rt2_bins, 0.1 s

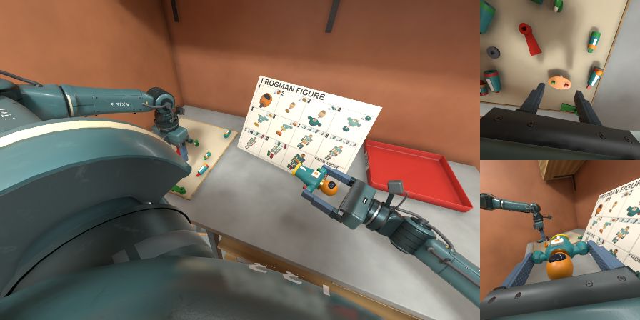R 441 148 154, -10 99 5, 100 10 1, 102. L 255 569 79, -1 0 -100, 33 -94 0, 57. Base. Head 47 44. Camera 85 60 527, 49 53 -69, 73 -68 0

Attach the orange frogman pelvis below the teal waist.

0 128 128 128 128 128 128 42 128 128 126 128 128 128 122 128 128 128 128 128
